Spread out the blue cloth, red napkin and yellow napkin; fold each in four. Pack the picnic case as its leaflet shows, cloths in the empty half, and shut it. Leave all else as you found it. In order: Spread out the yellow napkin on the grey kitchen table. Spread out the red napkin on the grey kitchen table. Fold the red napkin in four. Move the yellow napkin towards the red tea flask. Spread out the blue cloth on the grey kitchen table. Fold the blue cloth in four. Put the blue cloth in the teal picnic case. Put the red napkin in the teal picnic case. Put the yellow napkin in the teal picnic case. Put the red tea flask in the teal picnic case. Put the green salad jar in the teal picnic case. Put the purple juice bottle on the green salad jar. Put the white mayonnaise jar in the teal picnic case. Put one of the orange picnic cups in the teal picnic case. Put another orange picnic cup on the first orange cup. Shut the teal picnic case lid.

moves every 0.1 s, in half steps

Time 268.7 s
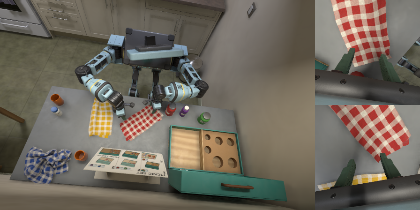C564 R475753347519598494520491402055e408718399 L522752360488599492477505597055e600715388

R516500507511530494500 L517500448505532513500
R518500509511532494500 L517500450503532514500
R518502509511532492500e502494500 L513502453502532512500
R520504510509530492500 L508504458504532511500
R520506508504530491500 L500506465504534511500
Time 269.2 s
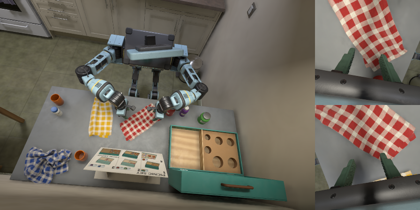C564 R480753350525597497491499400055e408718399 L526753347475597502507500600055e601721387

R522510508498532490500 L493510475504534511500
R523512506494532491500 L484512483504532509500
R526512507494532491500 L477514488504532509500
R526514507496532491500 L474514491504534509500
R524514508496532491500 L474514491504534509500
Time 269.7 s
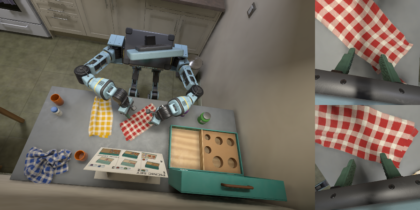C564 R487757352531594485462498408055e406719400 L520756343469594514537498593055e594726385

R524514508494532491500 L474514493506532509500
R524514508494532489500 L474514493506532509500
R524514508494532489500 L474514493504532509500
R524514508494532491500 L476516492504532509500
R524512508497530493500 L478514492504530509500
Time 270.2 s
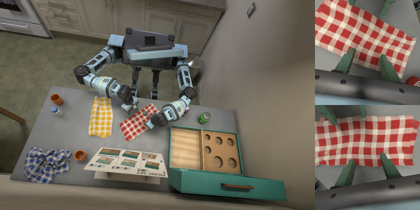C564 R493761354532590471436498423055e405721400 L514760341468590529563498577055e583729382

R522512506497528493500e507494497 L478512492504528509500
R517510505497524493500 L482510493503524507500
R513508504497518494500 L487508494503520506500
R509504502497512496500 L491504498501512504500
R505504503498508498500 L494504499500508502500
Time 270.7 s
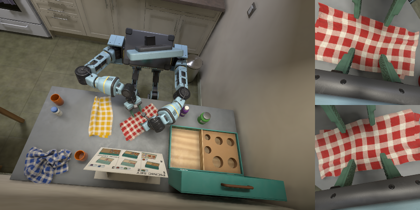C564 R497763355531588463424500435055e407720399 L510762340468587537576500565055e572730381

hold
hold
hold
hold
Le504482501
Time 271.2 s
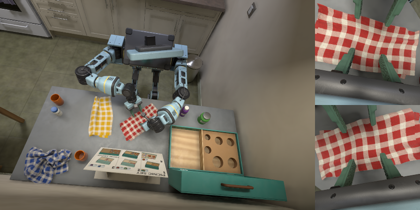C564 R497763355531587462423500436055e407720399 L510762340469587537577500564055e571730381

Le504470501
Le505468503
Le502474502
Le500474502
Le499468504
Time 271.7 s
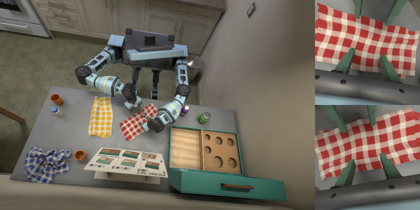C564 R497763355531587462423500436055e407720399 L510762340469587537577500564055e572723382

Le497468505
Le495470505
Le495476505
Re500498500 L502498500e491474506
Re500502500 Le489474506
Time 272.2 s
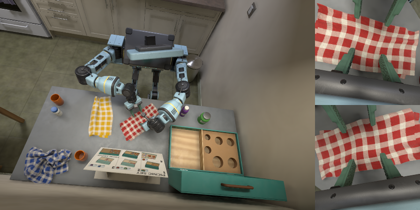C564 R497763355531587462423500436055e407720399 L510762340469587537577500564055e570715383

Le489472508
L500502500e485474507
Le487480507
hold
hold
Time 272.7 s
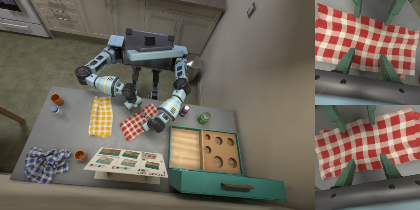C564 R497763355531587462423500436055e407721399 L510762340469587537577501564055e567709385

hold
hold
R500510500e502500500 L500512500
R500522500e498504500 L500522500e505516493
R500532500 L500532500e511524492
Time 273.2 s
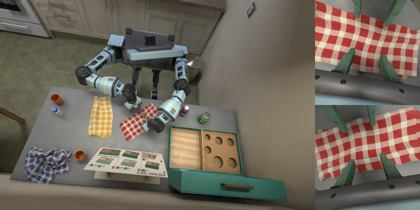C564 R497766355531587462423500436055e407721399 L510765340469587537577500564055e568711385

R500538500 L500538500
R500540500 L500538500
R500540500 L500540502
R500534500 L500532500
R500526500 L502526500
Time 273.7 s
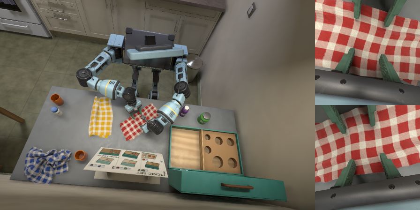C564 R497776355531587463423500436055e407726398 L510775340469587537577500564055e569716383

R500514500 L500514500
R500504500 L500504500
hold
hold
hold
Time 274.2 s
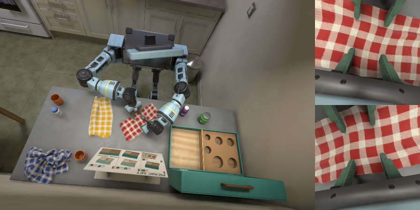C564 R497777355531587462423500436055e407727398 L510776340468587537577501564055e569717383

R500502500 L500506500
R500506500 L500508500
hold
hold
R500506498502500500494 L500508500500500500494
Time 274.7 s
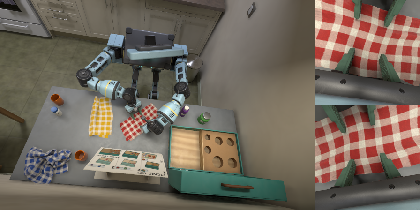C564 R497777355531587462423500436055e406727398 L510776340468587537577501564055e569717383

hold
hold
hold
hold
hold
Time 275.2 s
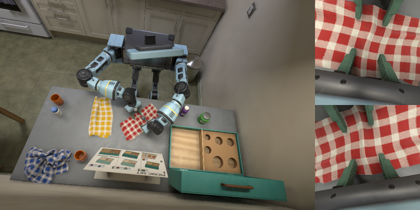C564 R497777355531587463423500436049e406727398 L510776340468587537577501564049e570717383

hold
hold
hold
hold
hold
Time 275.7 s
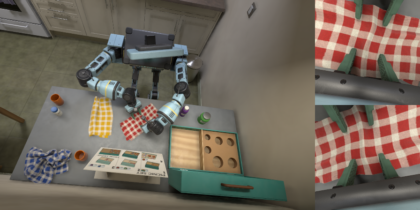C564 R497777355531587463423500436049e406727398 L510776340468587537577501564049e570717383

hold
hold
hold
hold
hold
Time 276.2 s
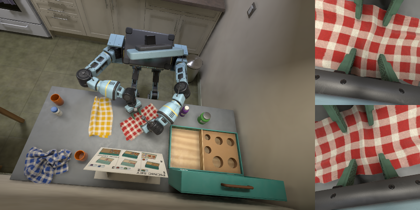C564 R497777355531587463423500436049e406727398 L510776340468587537577501564049e570717383

hold
hold
hold
hold
hold
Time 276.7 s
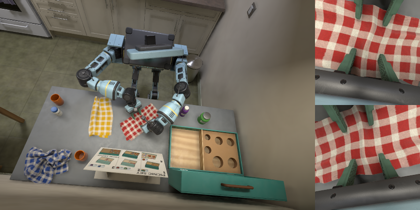C564 R497777355531587463423500436049e406727398 L510776340468587537577501564049e570717383

hold
hold
hold
hold
hold
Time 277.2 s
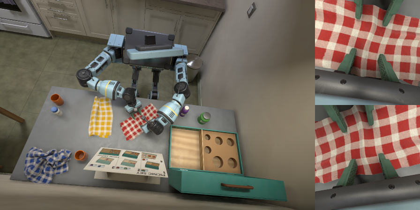C564 R497777355531587463423500436049e406727398 L510776340468587537577501564049e570717383

hold
hold
hold
hold
hold
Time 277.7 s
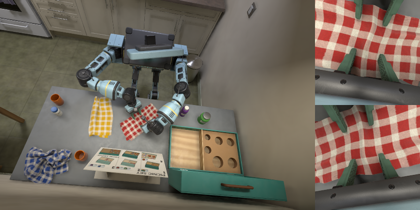C564 R497777355531587463423500436049e406727398 L510776340468587537577501564049e570717383

hold
hold
hold
hold
hold
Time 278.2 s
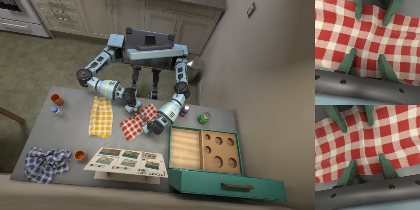C564 R497777355531587463423500436049e406727398 L510776340468587537577501564049e570717383

hold
hold
hold
hold
hold
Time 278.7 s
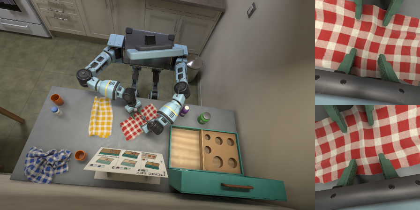C564 R497777355531587463423500436049e406727398 L510776340468587537577501564049e570717383

hold
hold
hold
hold
hold
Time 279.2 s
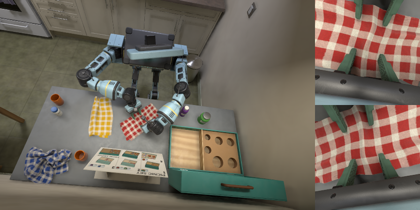C564 R497777355531587463423500436049e406727398 L510776340468587537577501564049e570717383

hold
hold
hold
hold
R500506500500500502494 L498508500500500498494
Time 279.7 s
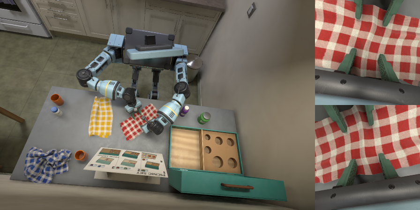C564 R497777355531587463423500436049e406727398 L510776340468587537577501564049e570717383

hold
hold
L500508500
hold
hold
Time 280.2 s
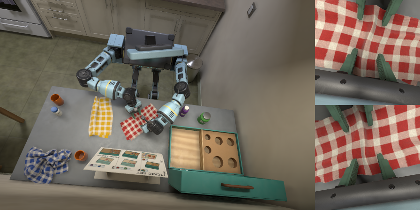C564 R497777355531587463423500436043e407727398 L510776340469588537577500564044e569717383

hold
hold
hold
hold
hold
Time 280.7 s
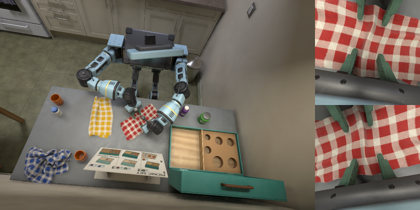C564 R497777355531587463423500436043e407727398 L510776340469588537577500564044e569717383

hold
hold
hold
hold
hold
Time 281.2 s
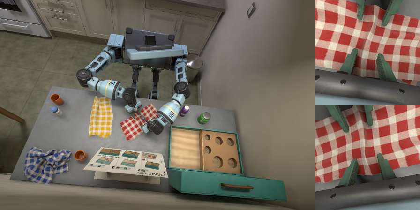C564 R497777355531587463423500436043e407727398 L510776340469588537577500564044e569717383

hold
hold
hold
hold
hold
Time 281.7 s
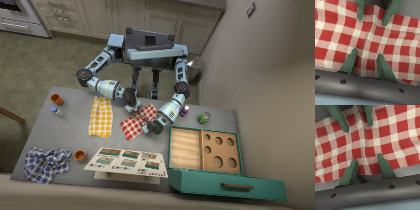C564 R497777355531587463423500436043e407727398 L510776340469588537577500564044e569717383

hold
hold
hold
hold
hold
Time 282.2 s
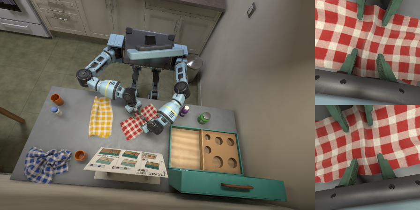C564 R497777355531587463423500436043e407727398 L510776340469588537577500564044e569717383

hold
hold
hold
hold
hold
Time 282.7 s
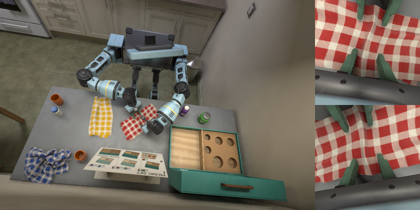C564 R497777355531587463423500436043e407727398 L510776340469588537577500564044e569717383

hold
hold
hold
hold
hold
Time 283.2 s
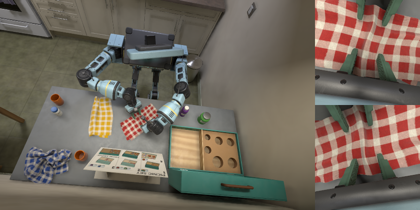C564 R497777355531587463423500436043e407727398 L510776340469588537577500564044e569717383

hold
hold
hold
hold
hold
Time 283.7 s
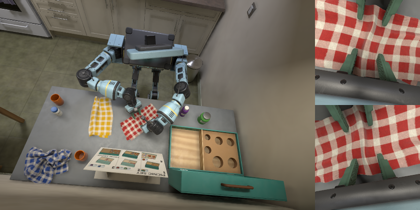C564 R497777355531587463423500436043e407727398 L510776340469588537577500564044e569717383

hold
hold
hold
hold
hold
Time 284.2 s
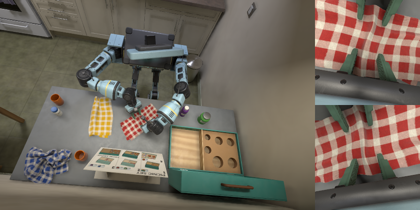C564 R497777355531587463423500436043e407727398 L510776340469588537577500564044e569717383

hold
hold
hold
hold
R500506498500500500494 L500508500502500500493
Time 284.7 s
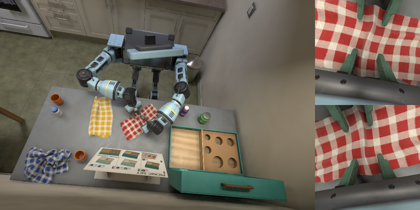C564 R497777355531587462423500436042e407727398 L510776340469588537577500564043e569717383

hold
hold
R498506498500500502497
hold
hold
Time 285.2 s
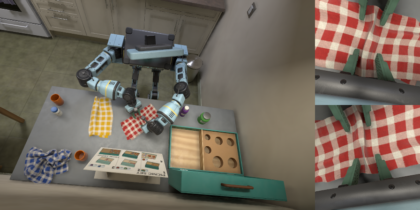C564 R497777355531587462423500436035e406727398 L510776340468587537577500564037e569717383

R500506500502500500496 L500508500500500500494
hold
hold
hold
R500506498500500502494 L500508500500500498494
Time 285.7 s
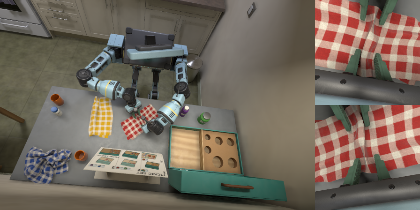C564 R497777355532587463423500436025e406727398 L510776340468587537577501564026e569717383

hold
hold
hold
R498506498500500500494 L500508500500500500494
hold
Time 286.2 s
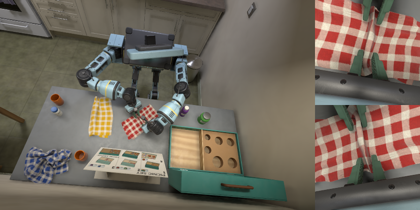C564 R497777355532587462423500436019e406727398 L510776340468587537577501564020e570717383

hold
hold
R500506500502502502494 L498508500502500500493
hold
R500506498500500500497
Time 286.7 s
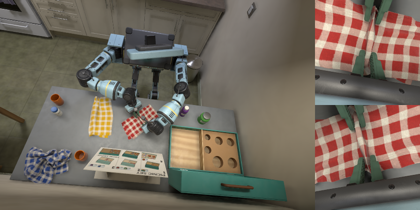C564 R497777355531587463423500436011e407727398 L510776340468587537577500564014e569717383

hold
hold
R500506498500500502494 L500508500500500498493
R498506498500500502494 L500508500500500498493
hold
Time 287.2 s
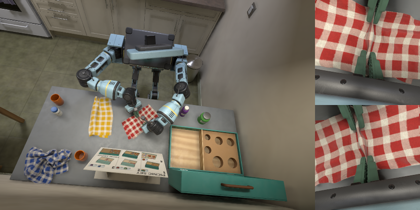C564 R497777355531587462423500436003e407727398 L510776340469587537577500564008e569717383

R498506500502500500500
hold
L500508500
hold
hold
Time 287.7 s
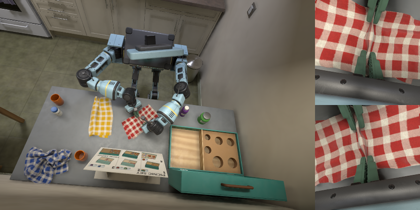C564 R497777355532587462423500436003e406727398 L510776340469587537577500564008e569717383

hold
hold
hold
hold
hold
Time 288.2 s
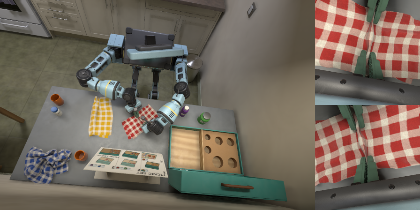C564 R497777355532587462423500436003e406727398 L510776340469587537577500564008e569717383

hold
hold
hold
hold
hold
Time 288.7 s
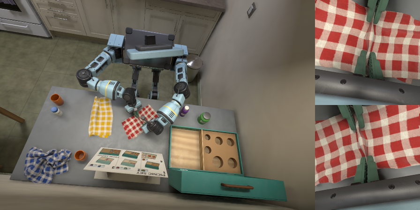C564 R497777355532587462423500436003e406727398 L510776340469587537577500564008e569717383

hold
hold
hold
hold
hold
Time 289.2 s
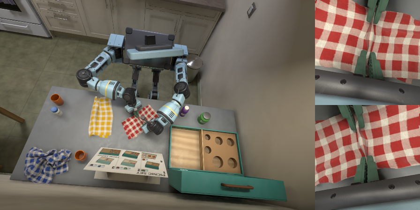C564 R497777355532587462423500436003e406727398 L510776340469587537577500564008e569717383

hold
hold
hold
hold
hold
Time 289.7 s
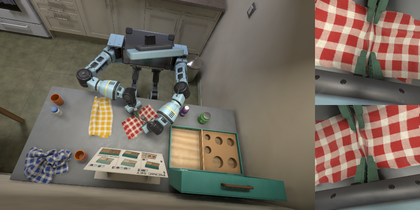C564 R497777355532587462423500436003e406727398 L510776340469587537577500564008e569717383

hold
hold
hold
hold
hold
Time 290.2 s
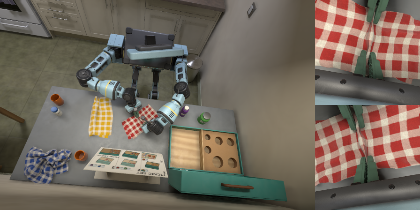C564 R497777355532587462423500436003e406727398 L510776340469587537577500564008e569717383

hold
hold
hold
hold
hold
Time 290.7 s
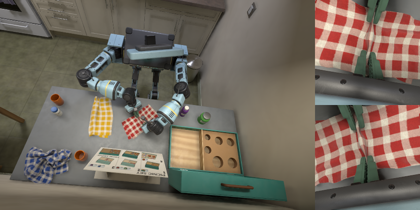C564 R497777355532587462423500436003e406727398 L510776340469587537577500564008e569717383

hold
hold
hold
hold
hold
